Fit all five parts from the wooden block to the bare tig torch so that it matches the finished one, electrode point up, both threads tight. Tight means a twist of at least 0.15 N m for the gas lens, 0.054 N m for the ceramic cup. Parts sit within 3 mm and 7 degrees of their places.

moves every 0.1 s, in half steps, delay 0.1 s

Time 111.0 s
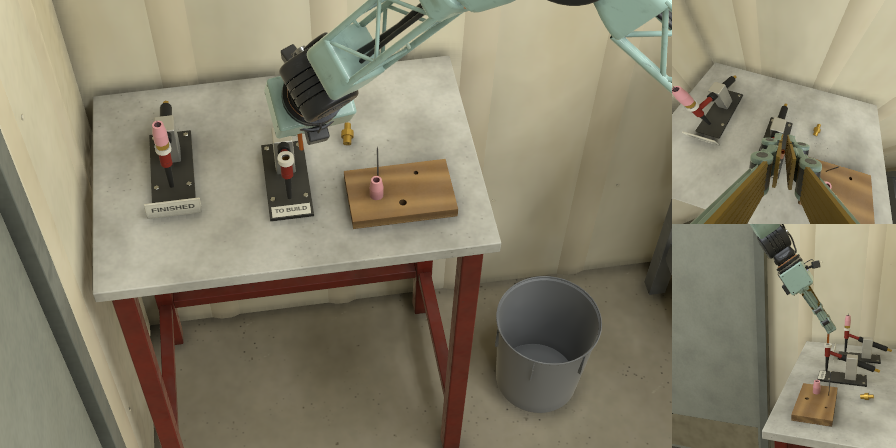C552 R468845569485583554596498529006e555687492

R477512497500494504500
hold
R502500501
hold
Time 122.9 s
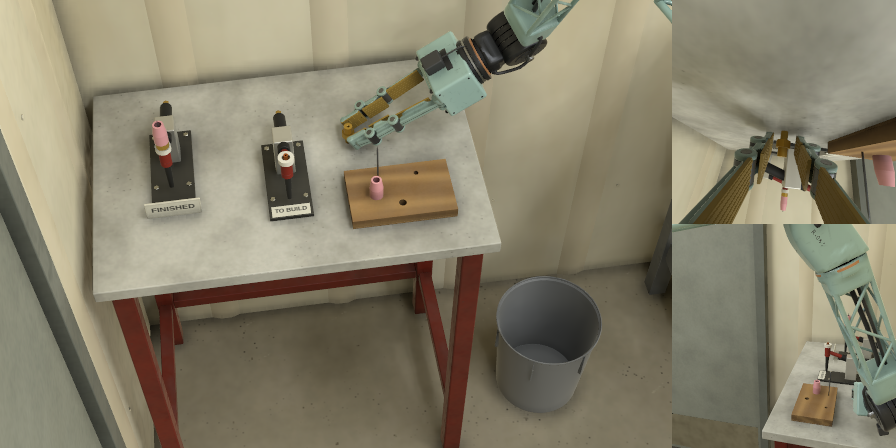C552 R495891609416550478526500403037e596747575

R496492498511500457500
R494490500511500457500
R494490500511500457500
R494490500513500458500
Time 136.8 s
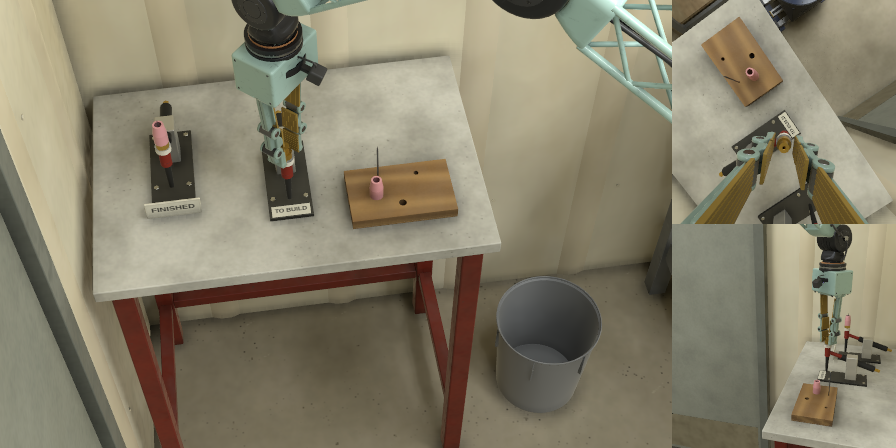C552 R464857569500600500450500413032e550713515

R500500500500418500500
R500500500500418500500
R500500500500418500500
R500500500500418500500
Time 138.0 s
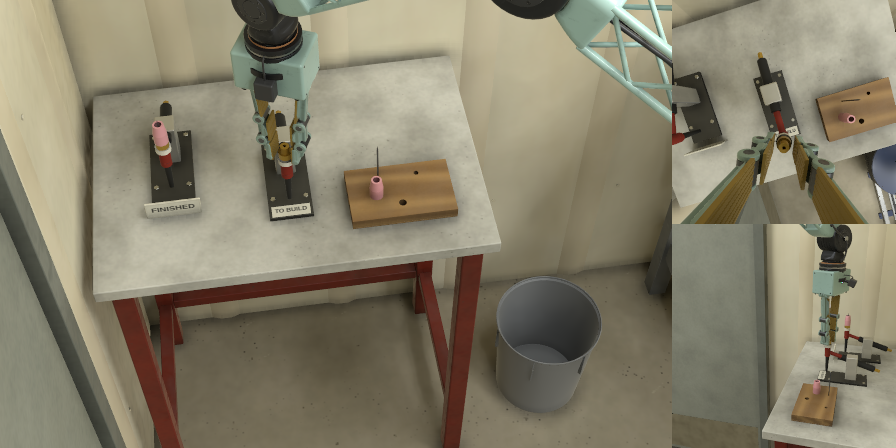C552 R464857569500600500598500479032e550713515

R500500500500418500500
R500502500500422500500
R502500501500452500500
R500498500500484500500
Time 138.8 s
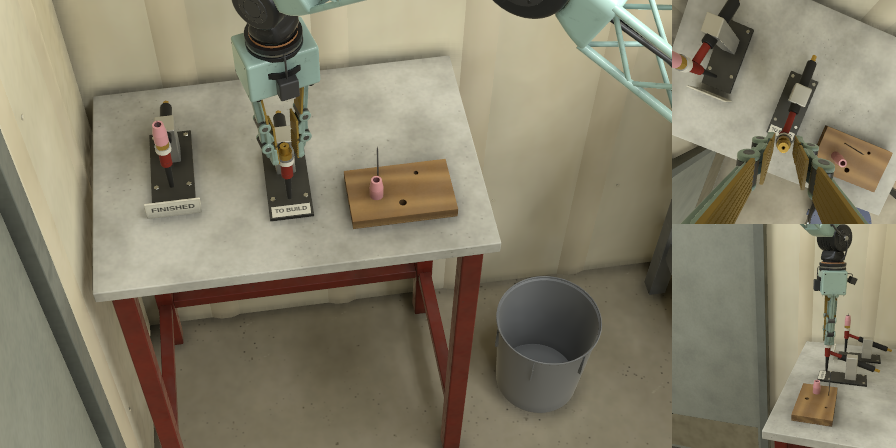C552 R464857569500600500592500538032e551713515

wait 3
R500500500500500500492
hold
hold
R500500500500532500500
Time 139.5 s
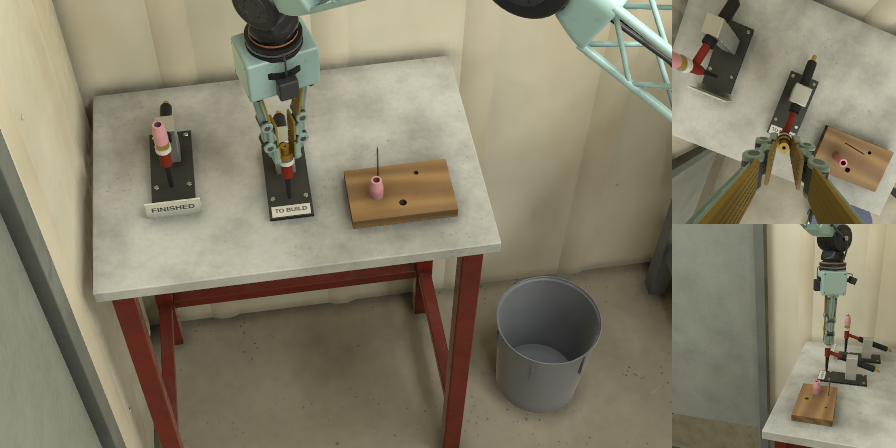C552 R464857568500600500593500538023e551713515

R500500500500566500500
R500500500500580500500
R500500500500582500500
R500500500500582500500
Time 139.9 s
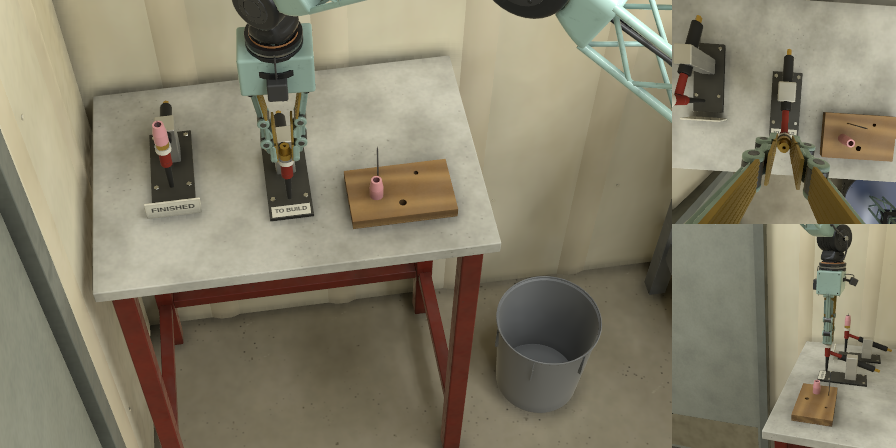C552 R464857568500600500600500499023e551713515

R500500500500580500500
R500500500500580500500
R500500500500580500500
R500500500500582500500
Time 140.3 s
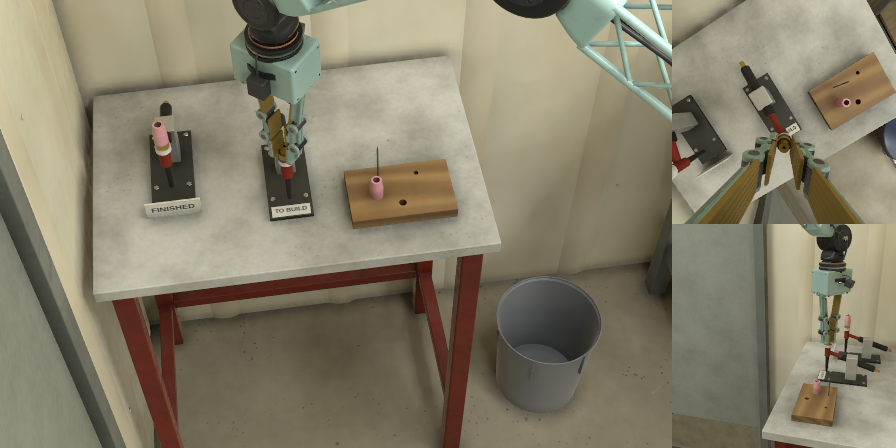C552 R464857568500600500581500442023e551713515

R500500500500582500500
R500500500500580500500
R500500500500580500500
R500500500500580500500
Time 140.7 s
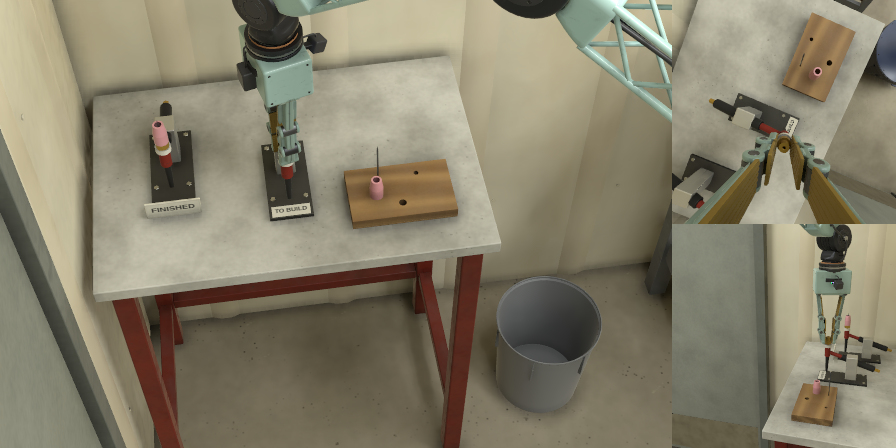C552 R464857568500600500532500405023e551713515

R500500500500580500500
R500500500500582500500
R500500500500582500500
R500500500500582500500
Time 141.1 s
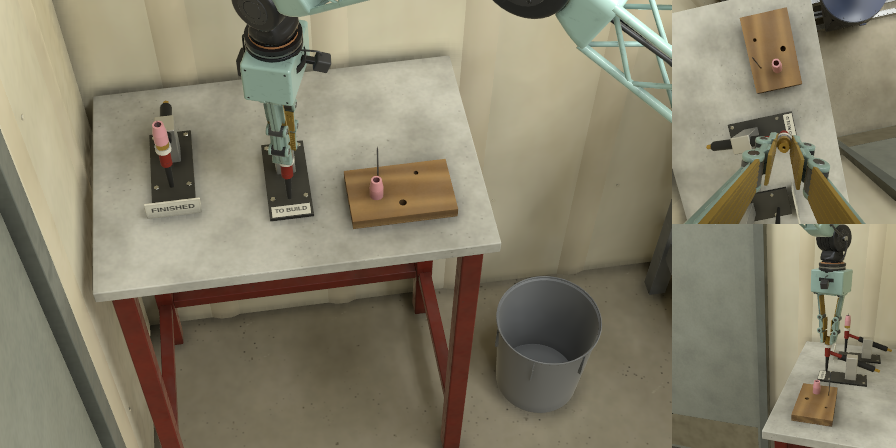C552 R464857569500600500472500404023e551713515

R500500500500582500500
R500500500500582500500
R500500500500582500500
R500500500500582500500
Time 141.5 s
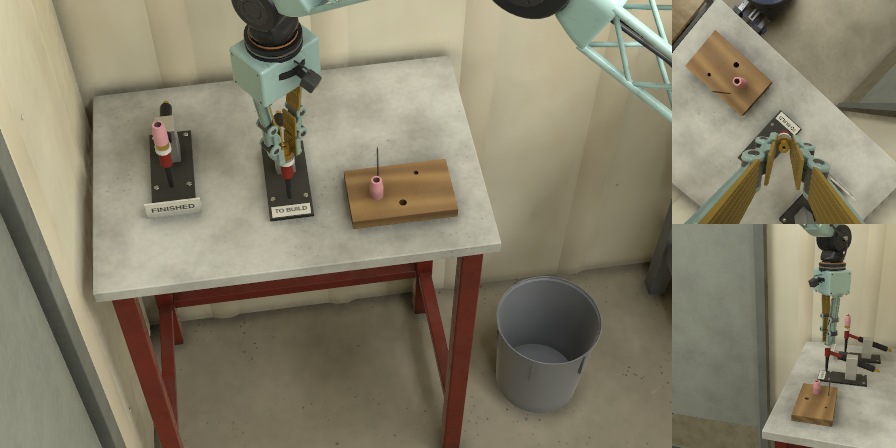C552 R464857569500600500421500439023e550713515

R500500500500584500500
R500500500500582500500
R500500500500582500500
R500500500500582500500
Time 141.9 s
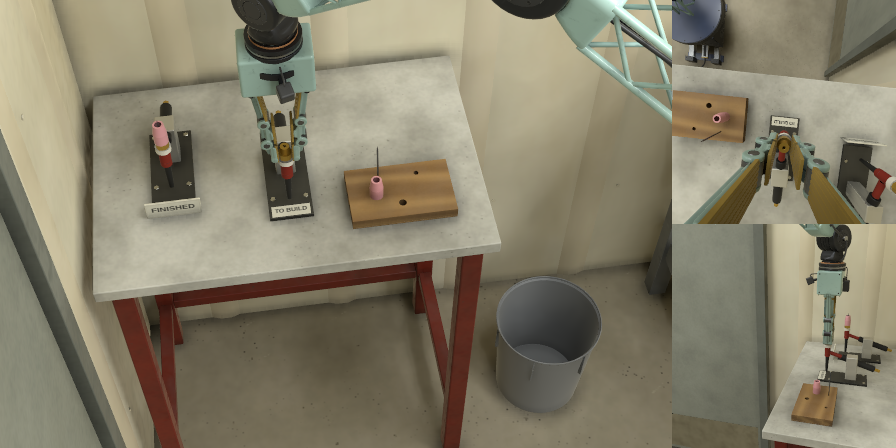C552 R464857569500600500400500497023e550713515

R500500500500582500500
R500500500500582500500
R500500500500582500500
R500500500500584500500
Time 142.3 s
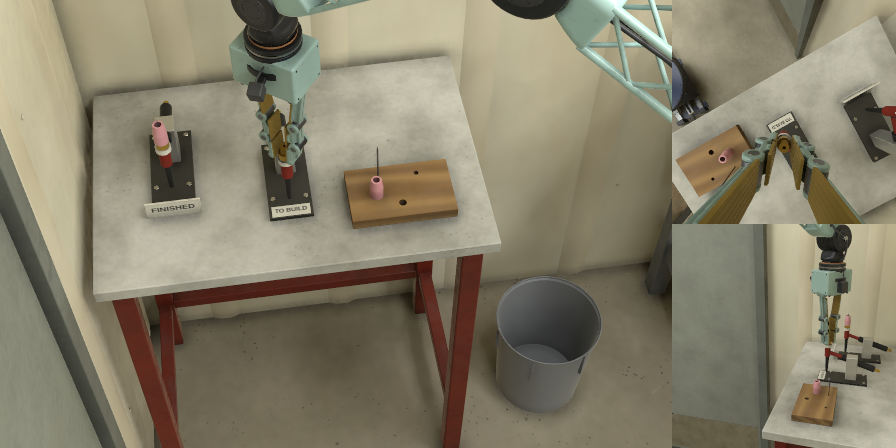C552 R464857569500600500417500556023e550713515

R500500500500584500500
R500500500500582500500
R500500500500582500500
R500500500500582500500
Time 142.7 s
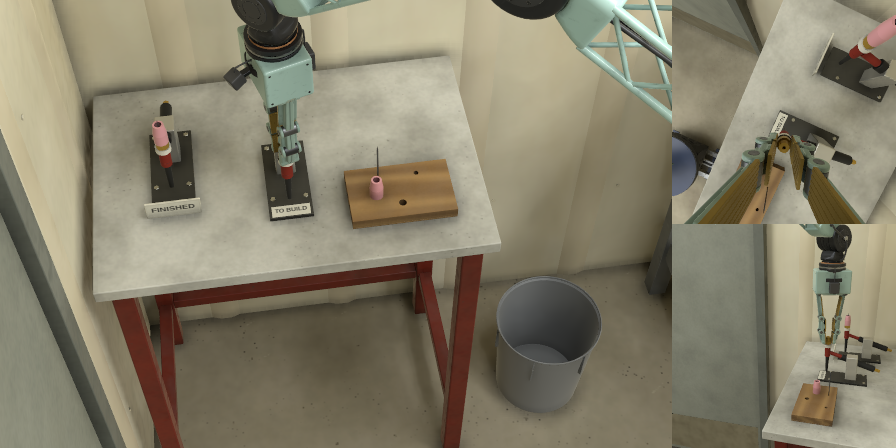C552 R464857569500600500466500594023e550713515

R500500500500582500500
R500500500500582500500
R500500500500558500500
R500500500500524500500
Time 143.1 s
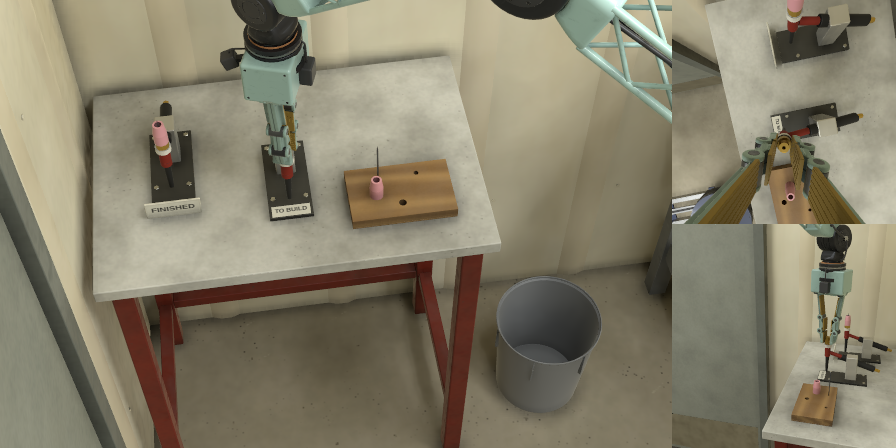C552 R464857569500600500527500596023e550713515

hold
hold
R500500500500500500510
R500500500500500500509
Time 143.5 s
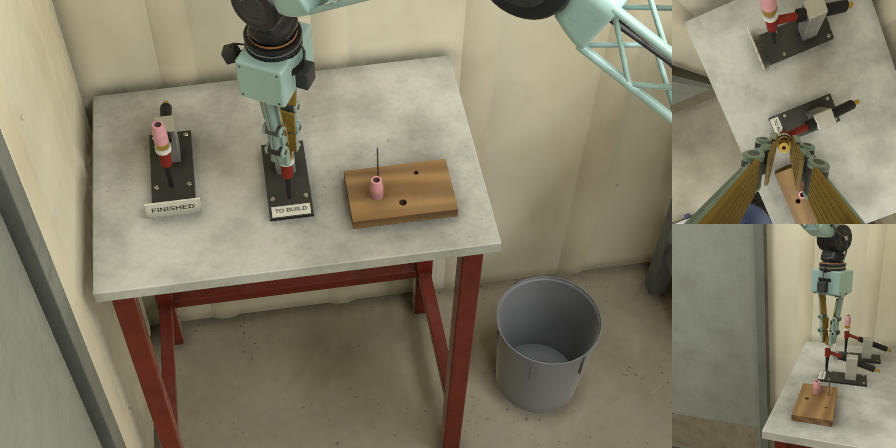C552 R464857569500600500537500593023e550713515

hold
hold
R500500500500490500500
R500500500500460500500
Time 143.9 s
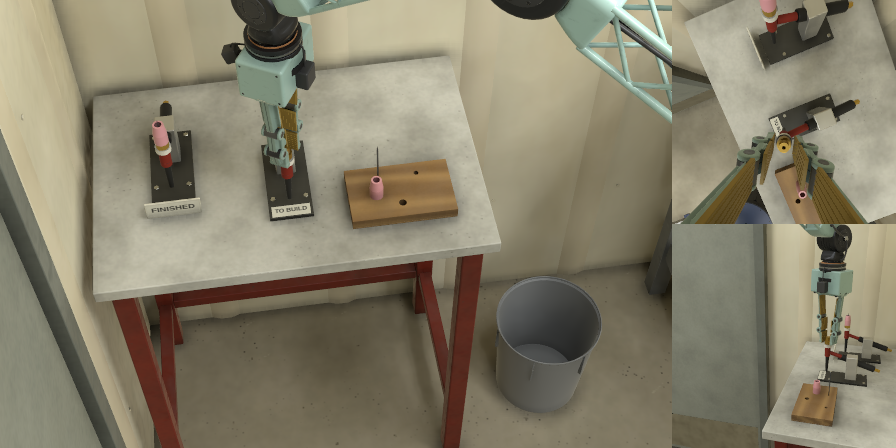C552 R464857569500600500537500593032e550713515

R500500500500432500500
R500500500500420500500
R500500500500420500500
R500500500500422500500
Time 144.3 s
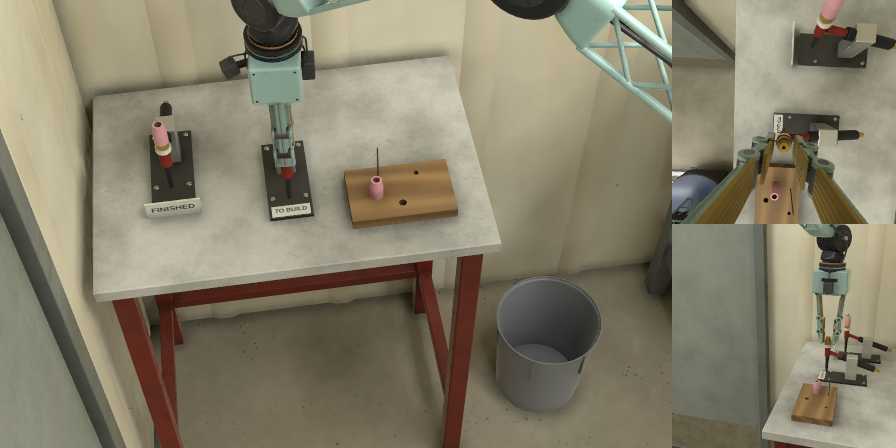C552 R464857569500600500488500599032e550713515

R500500500500420500500
R500500500500420500500
R500500500500420500500
R500500500500420500500
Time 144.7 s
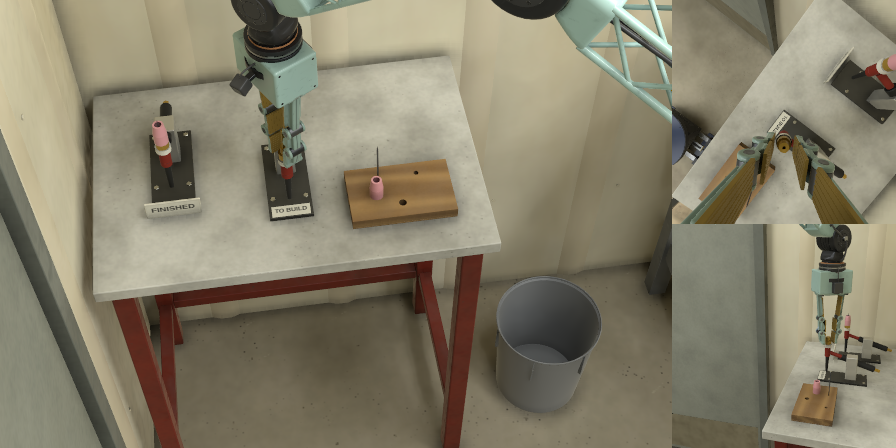C552 R464857569500600500433500575032e550713515

R500500500500422500500
R500500500500422500500
R500500500500420500500
R502500501500420500500
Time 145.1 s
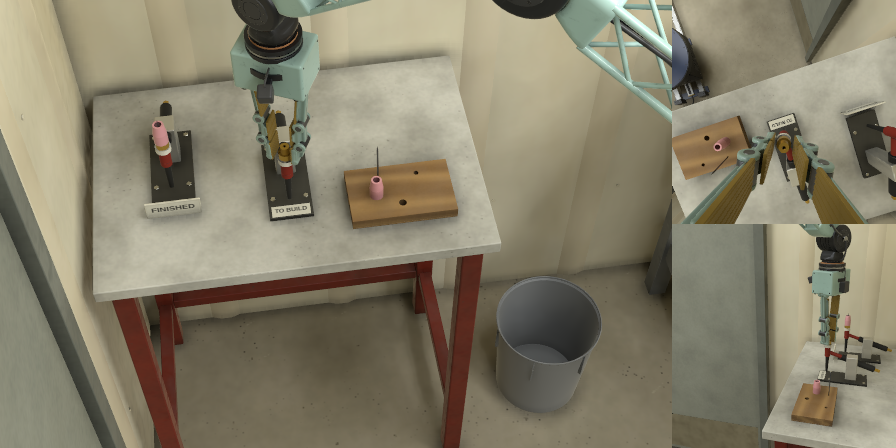C552 R464857569500600500403500524032e550713515

R500500500500422500500
R500500500500422500500
R500500500500422500500
R500500500500420500500
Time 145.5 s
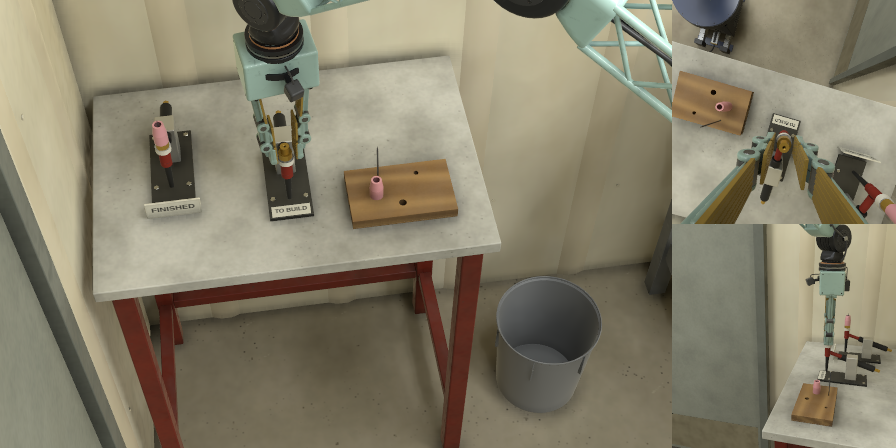C552 R464857569500600500406500465032e551713515

R500500500500420500500
R500500500501422498500
R500500500501422498500
R500500500500420500500
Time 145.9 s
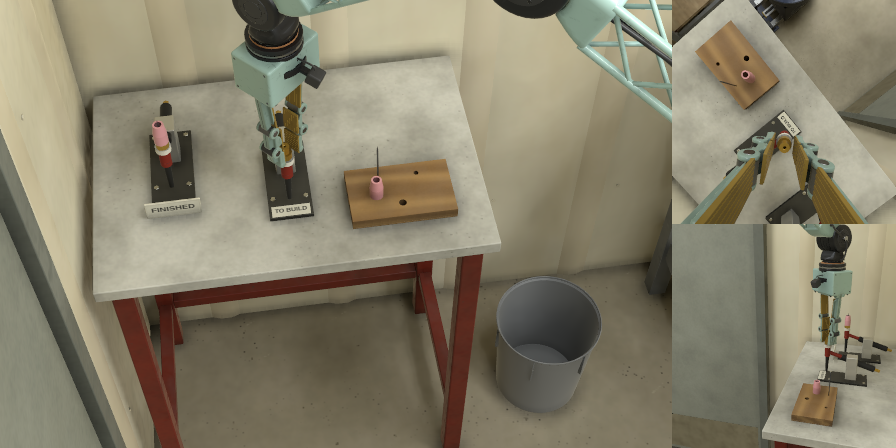C552 R464857569500600500443500418032e551713515

R500500500500420500500
R500500500500422500500
R501502498500422500500
R500500500500420500500
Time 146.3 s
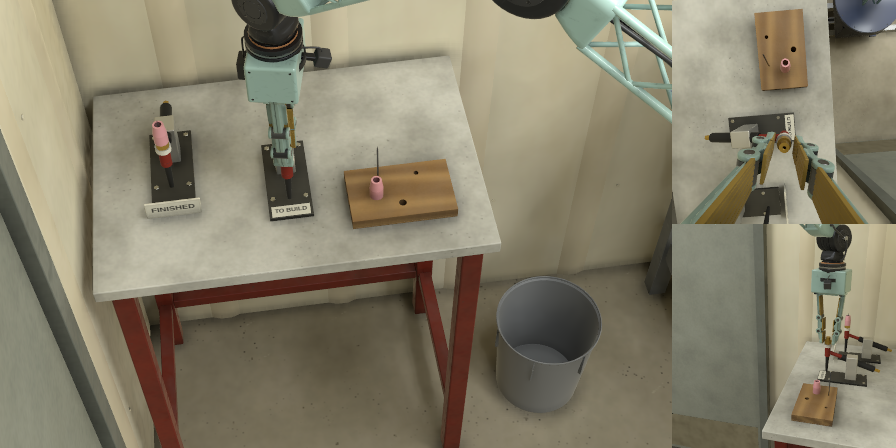C552 R464857569500600500500500400032e550713515

R500500500500420500500
R500500500500422500500
R500500500500422500500
R500500500500420500500
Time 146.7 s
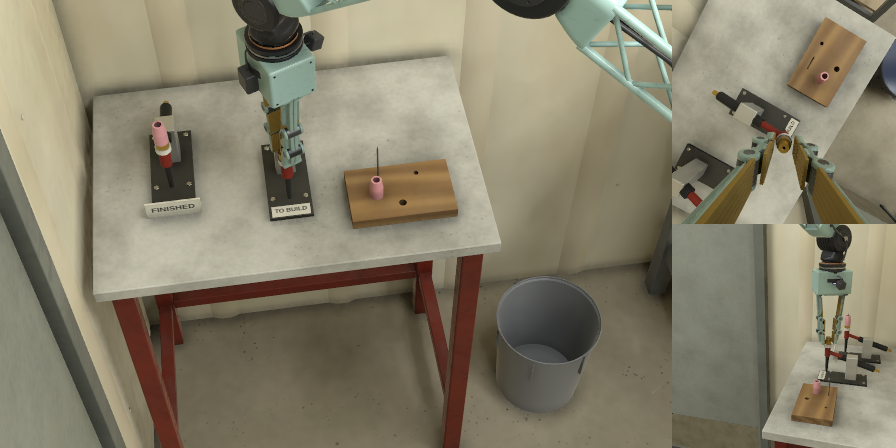C552 R464858569500600500556500417032e550713515

R500500500500420500500
R500500500500422500500
R500500500500422500500
R500500500500420500500
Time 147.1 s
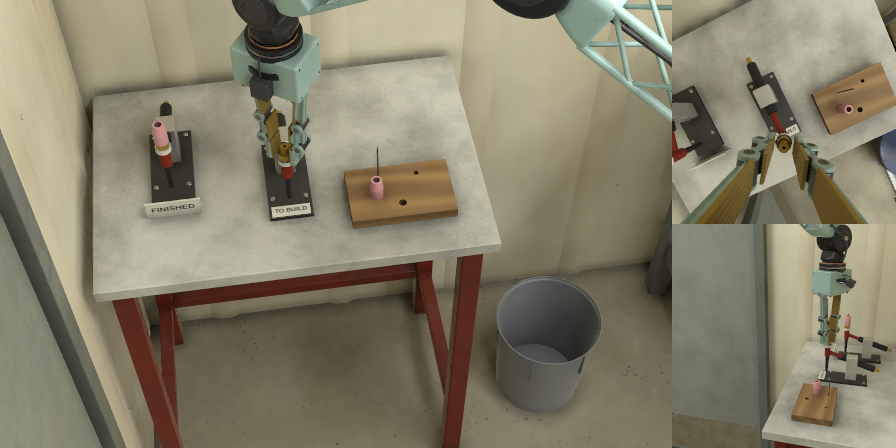C552 R464857569500600500593500464032e550713515

R500500500500420500500
R500500500500422500500
R500500500500424500500
R500500500500448500500
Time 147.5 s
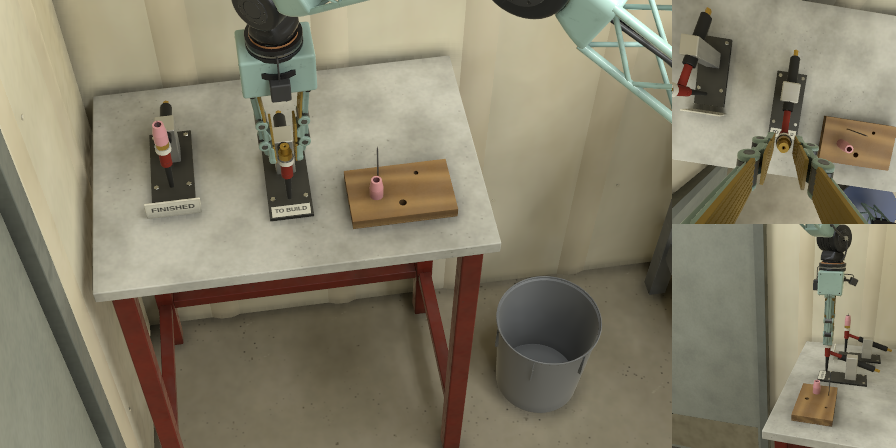C552 R464857569500600500597500523032e550713515

R500500500500480500500
hold
R500500500500500500485
hold
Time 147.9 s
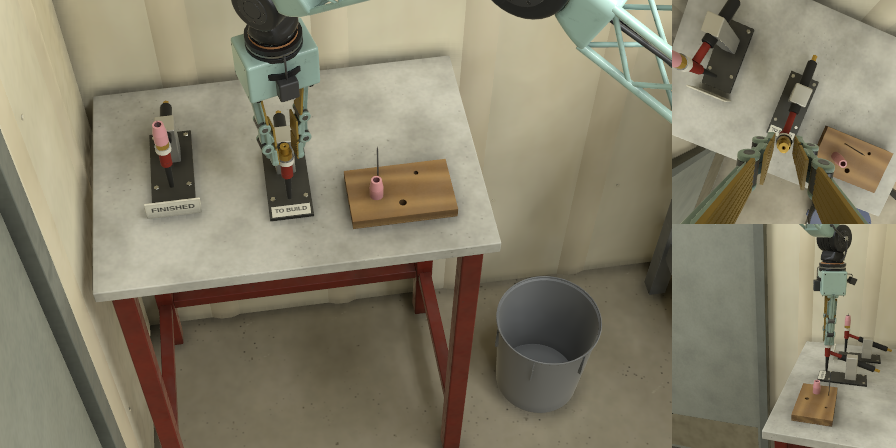C552 R464858569500600500592500538032e550713515

hold
hold
hold
hold
R500500500500534500493
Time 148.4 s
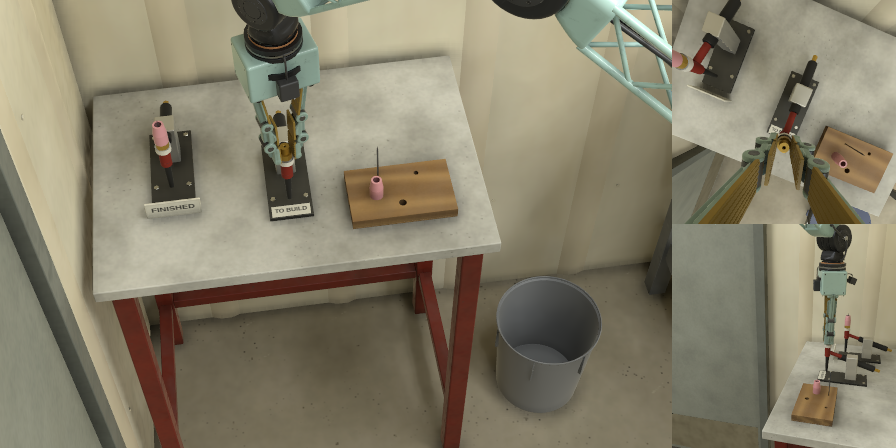C552 R464857568500600500592500539022e550713515

R500500500500568500504
R500500500500580500500
R500500500500578500500
R500500500500578500500
